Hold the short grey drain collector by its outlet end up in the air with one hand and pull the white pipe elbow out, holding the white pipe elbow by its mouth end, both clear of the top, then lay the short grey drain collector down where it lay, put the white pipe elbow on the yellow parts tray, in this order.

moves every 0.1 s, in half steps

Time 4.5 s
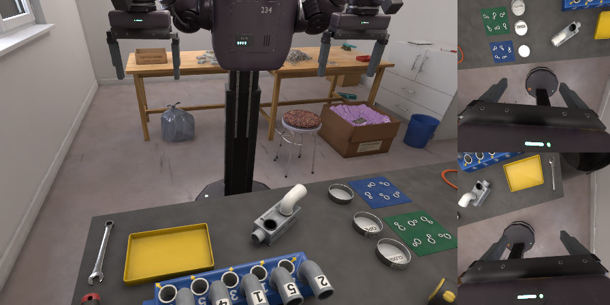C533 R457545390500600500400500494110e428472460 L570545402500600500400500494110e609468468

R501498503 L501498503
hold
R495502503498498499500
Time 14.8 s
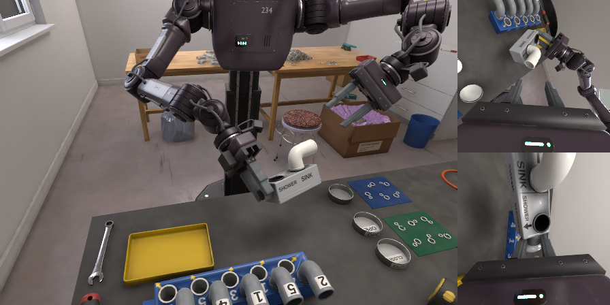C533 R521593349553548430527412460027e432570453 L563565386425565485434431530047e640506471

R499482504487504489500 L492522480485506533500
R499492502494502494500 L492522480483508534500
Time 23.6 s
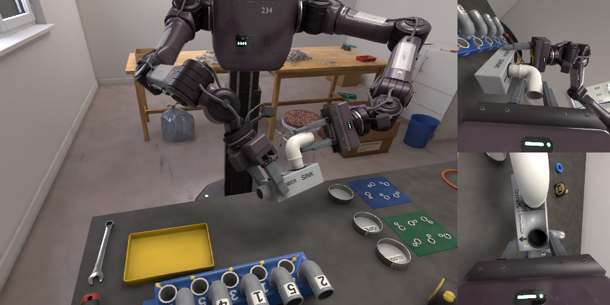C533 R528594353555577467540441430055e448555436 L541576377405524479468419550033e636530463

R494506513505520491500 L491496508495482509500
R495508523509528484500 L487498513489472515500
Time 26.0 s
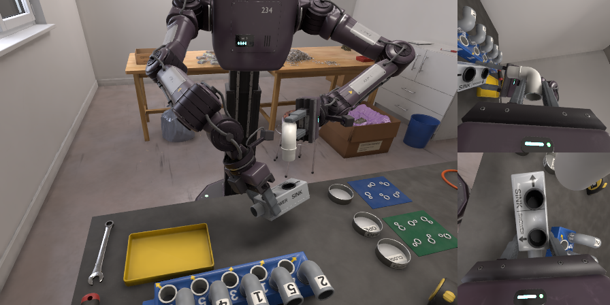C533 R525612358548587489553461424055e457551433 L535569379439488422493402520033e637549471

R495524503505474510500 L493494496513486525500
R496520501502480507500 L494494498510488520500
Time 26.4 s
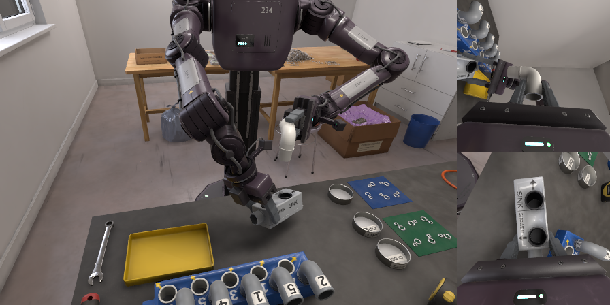C533 R525617357545589497564465431055e472541429 L534569377447485416507401513033e634555470

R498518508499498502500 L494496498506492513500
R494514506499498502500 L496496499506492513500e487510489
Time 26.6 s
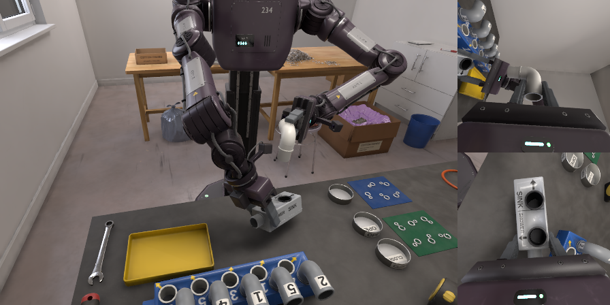C533 R525620357544589496564465432055e477539429 L534568377451485414512401510033e632556470

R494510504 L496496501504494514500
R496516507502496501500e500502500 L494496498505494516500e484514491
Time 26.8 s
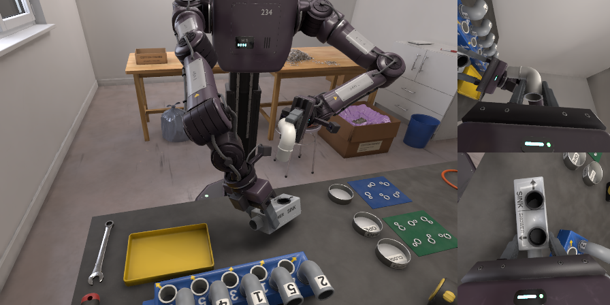C533 R524621356544590495564465432055e479540429 L533569377453484413517402509033e631558469

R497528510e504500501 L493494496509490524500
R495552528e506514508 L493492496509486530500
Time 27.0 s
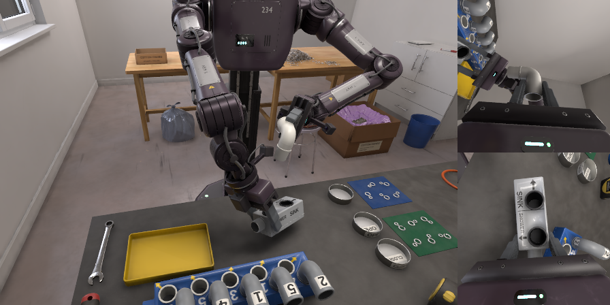C533 R525621354544589493564463433055e479538429 L533567376459483410527404506033e629559468

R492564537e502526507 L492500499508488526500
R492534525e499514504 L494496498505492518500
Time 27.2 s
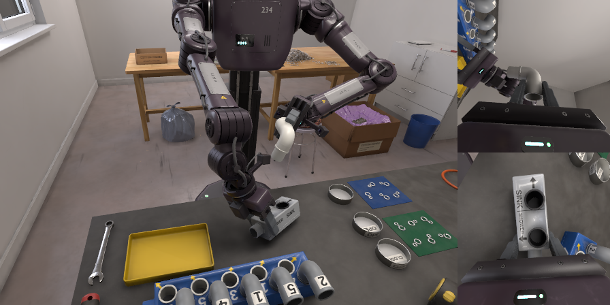C533 R525627357545589499565466433054e479541430 L532567375464482408536407505033e625563467

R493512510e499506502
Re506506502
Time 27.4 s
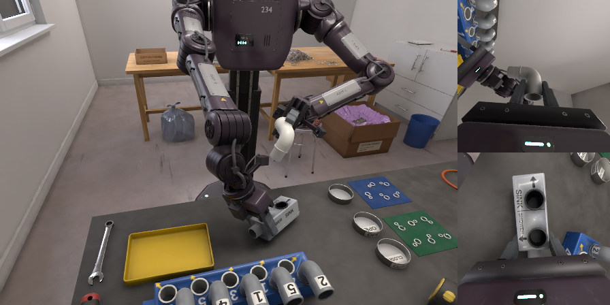C533 R524628357546589499565466432055e479541430 L532567375466481408538408505033e624564467

L499498502500500500500
L499498502
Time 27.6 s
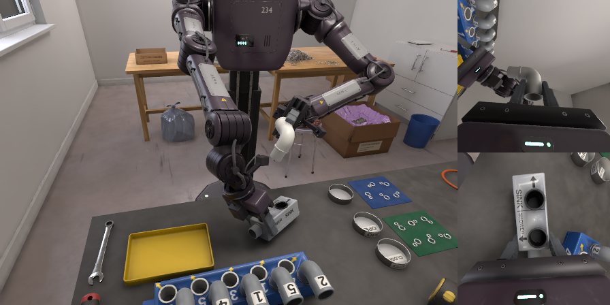C533 R524628357546589499565466432055e479541430 L532567375466481408538408505033e624565467

R496502505497498503510
R496502505497498503508
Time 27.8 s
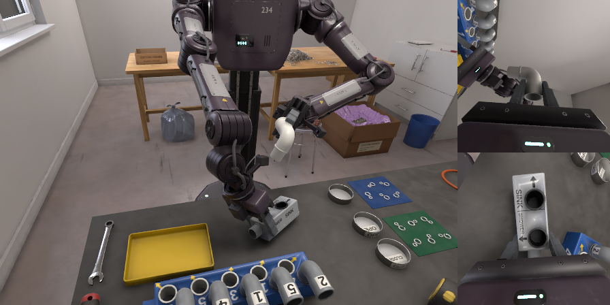C533 R525628357546589499565466432055e479541430 L532567375466481408538408505033e624565467

hold
hold
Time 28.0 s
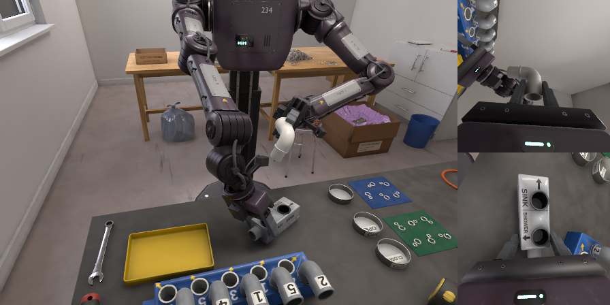C533 R524628357545589499566466433065e479541430 L532567375466481408538408504033e624565467

hold
hold
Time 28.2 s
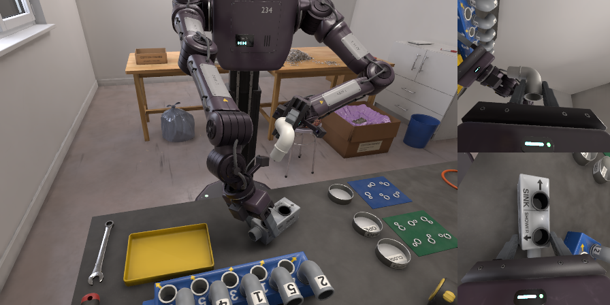C533 R524628357544590498566466433065e479541430 L532567375466481408538408504033e624565467

hold
R501498504e502500501
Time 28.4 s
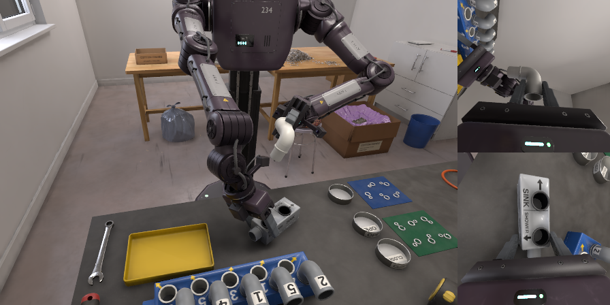C533 R524628357544590498566466433065e479541430 L532567375466481408538408504033e624565467

R503496503500500500508e504500501
R501496504e506502502
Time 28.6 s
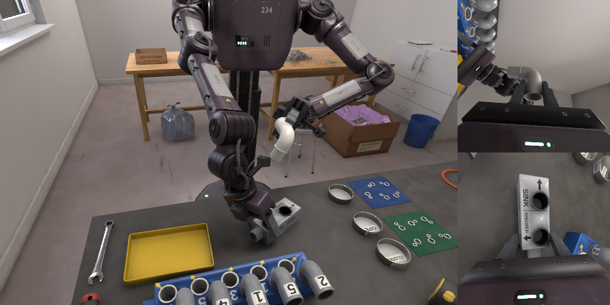C533 R525628356544590499566466433065e480541430 L532567375466481408538408504033e624565467

hold
hold
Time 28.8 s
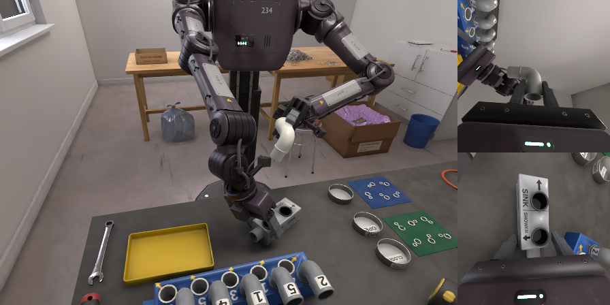C533 R525628356544590499566466433073e480541430 L532567375466481408538408504033e624565467

R496496507
R491486508e478490495 L497498501501500503500
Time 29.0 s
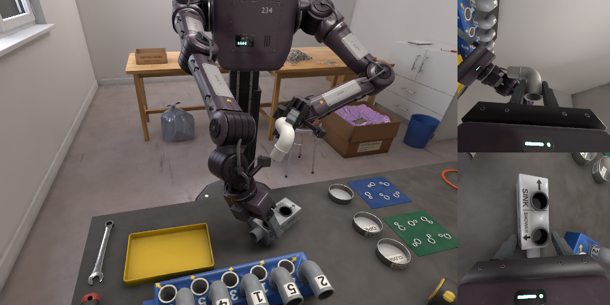C533 R525628356544590499566466433073e480541430 L532567375466481408538408504033e624565467

R485472508e455478490 L497498501501498504500
R474452508500502500500 L496498501501496509500
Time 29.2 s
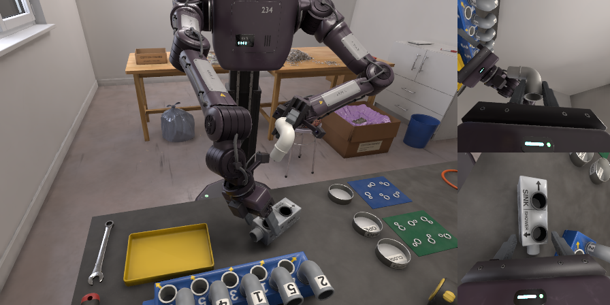C533 R523624356544590498566466433073e474538429 L532567375467481408540409504033e623565467

R469434511503504497500 L496496501502494513500
R471420512511510491500 L496494499503494518500
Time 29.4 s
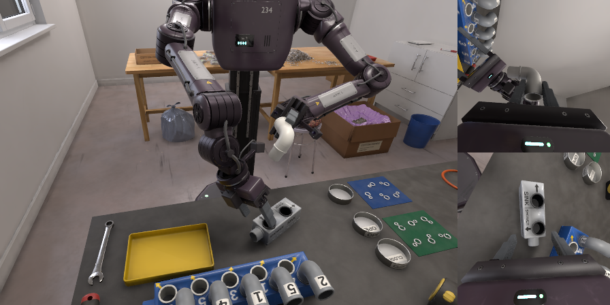C533 R520616357546589499564466431073e465534427 L531567375470480407546411504033e621567466

R477412514520518483469 L494496498504492520500
R482402515531524476500 L496496499503490524500
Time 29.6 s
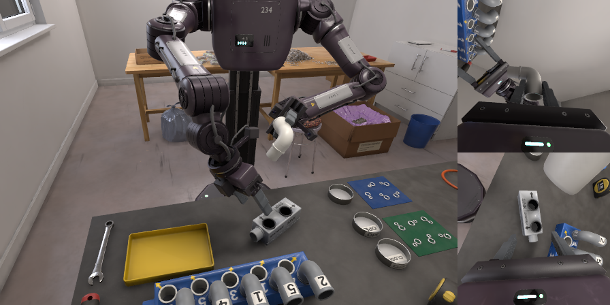C533 R517606357552585503555469423073e460531427 L531567374475479405553415504033e618569466

R486398517540530473500e503462497 L496496499504490527500
R490394518545532472500e505458497 L497496497504490527500
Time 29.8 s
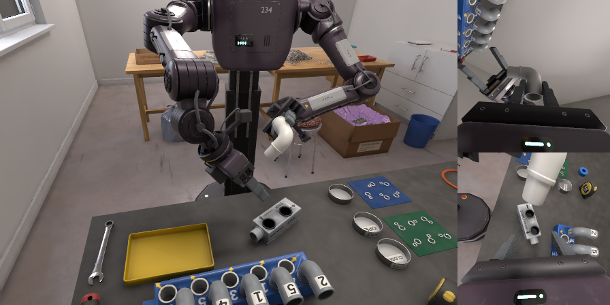C533 R516594358561579509542477412066e459526427 L531566374481479404561421505033e614572466

R488394519547528473500e504458501 L496496499501492523500
R488396519548526475500 L496496499500494519500
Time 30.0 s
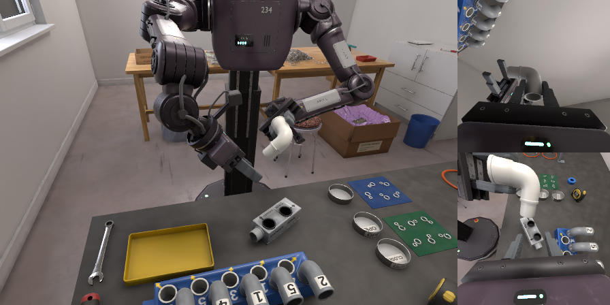C533 R514583360570570515531490405042e458521427 L530566373485477404568427507033e610575466

R488404517545522479500 L498496499502494513500
R496428513535516484500 L499498502501496509500
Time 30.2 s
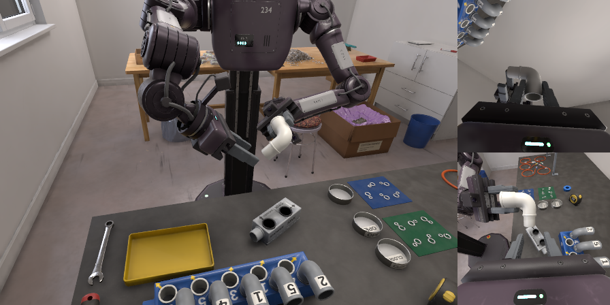C533 R513573360576561520523504403042e459518427 L530566373488478403571430508033e608577466

R496456511522508490500 L499498502500498506500
R499478510510504495500
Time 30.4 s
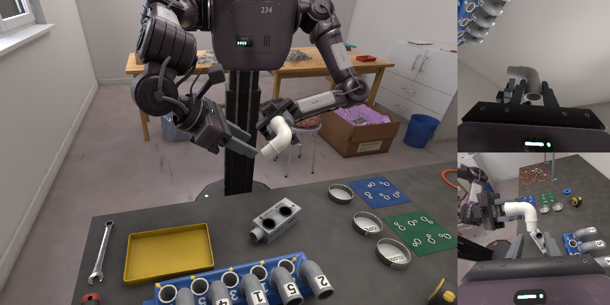C533 R513569361578558522520510403042e459516427 L530566373489477403572431508033e607577466

R500490506503502497500 L501498503499500502500
hold
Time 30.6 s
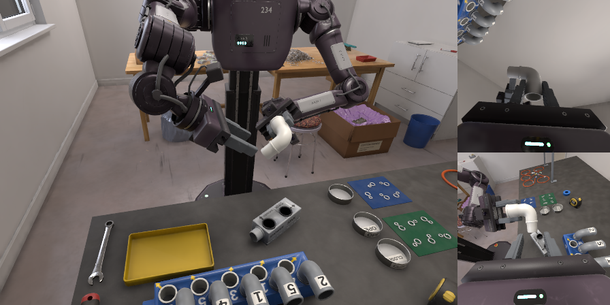C533 R512568361579557522520510403042e459516427 L530566373489477403573432508033e606577466

L501498503
R502500507
hold
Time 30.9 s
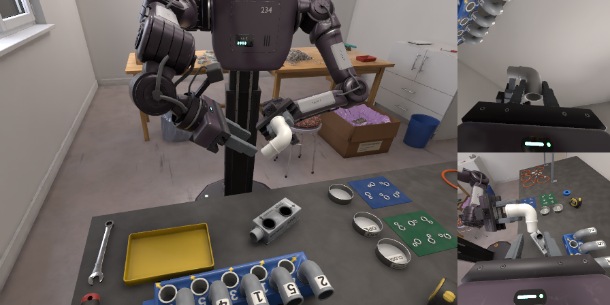C533 R513568361579557522520510403042e459516427 L530566373489477403573432508033e606577466

R500498506500500500500
hold
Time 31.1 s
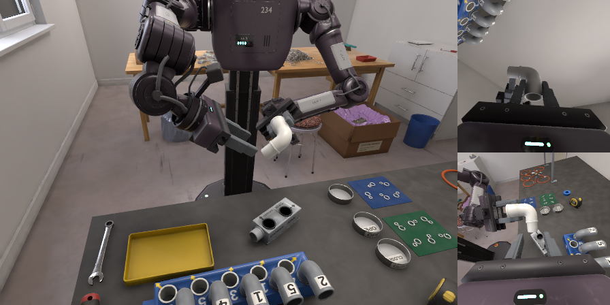C533 R512568361579557522520510403042e459516427 L530566373489477403573432508033e607577466

hold
L501498503
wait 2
R510506509
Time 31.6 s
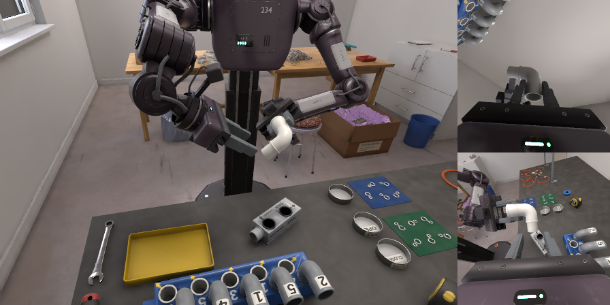C533 R513568361579557522520510403042e459516427 L530566373489477403573432508033e607577466

R518512514e499510502
R530518518e492514499 L501498503
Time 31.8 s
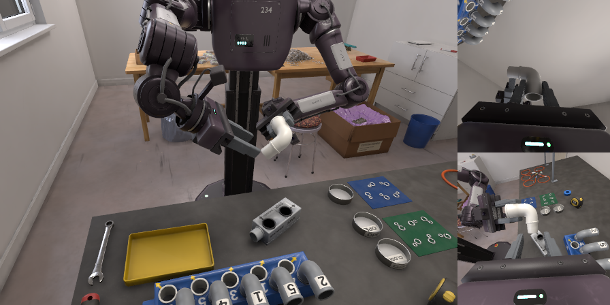C533 R515570362579557523520511403042e459517427 L530566373489477403573432508033e607577466

R536522520e489518503
R538526519e492522499
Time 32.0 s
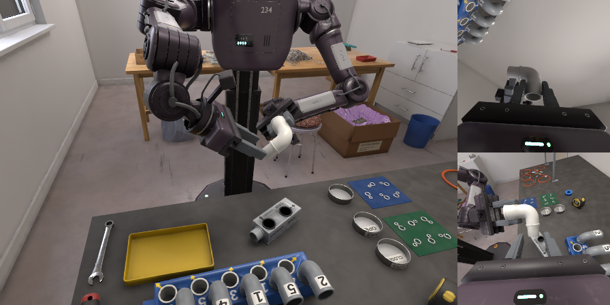C533 R519573364579557523520511403042e457519427 L530566373489477403573432508033e607577466

R533522515498502499460e498524499
R525516512500502500460e509518499
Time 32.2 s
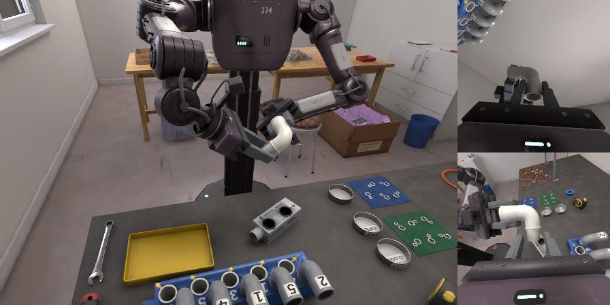C533 R522575365579557522520510402042e455521427 L530566373489477403573432508033e607577466

R516510509500500500460
R508504509
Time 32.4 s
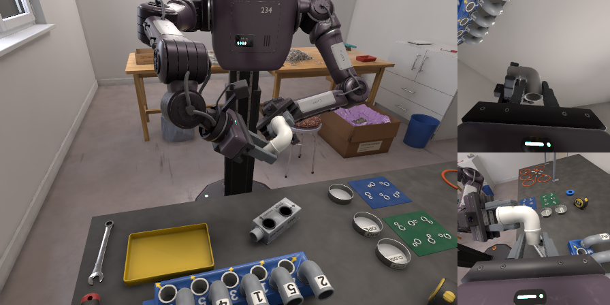C533 R524577365579557522520510402028e456522427 L530566373489477403573432508033e607577466

R504500508500500500472
hold
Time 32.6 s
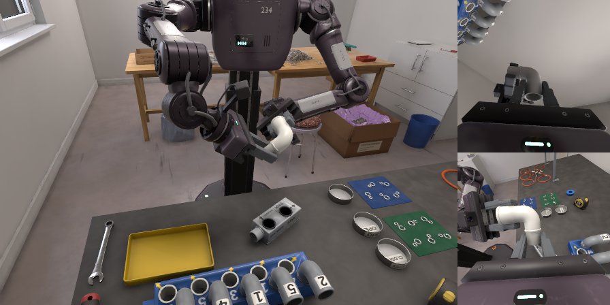C533 R524577365579557522520510403027e456523427 L530566373489477403572432508033e607577466

hold
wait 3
L499498504500500500512
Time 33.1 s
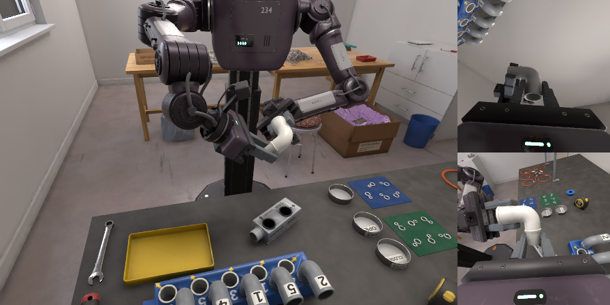C533 R524577365579557522520510403027e456523427 L530566373490478403572431508033e607577466

hold
hold
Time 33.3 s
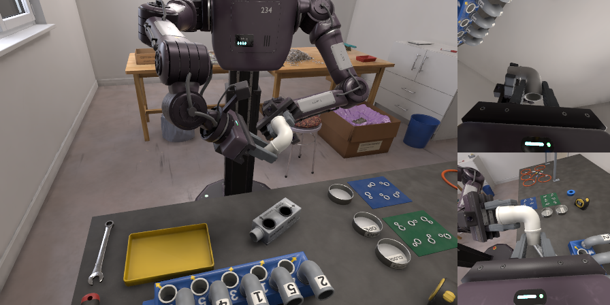C533 R524577365579557522520510403027e456523427 L530566373490478403572431508033e607577466

hold
hold
hold
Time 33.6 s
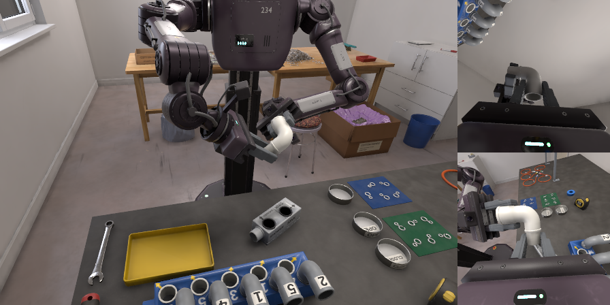C533 R524577365579557522520510403027e456523427 L530566373490478403572431508033e607577466

hold
hold
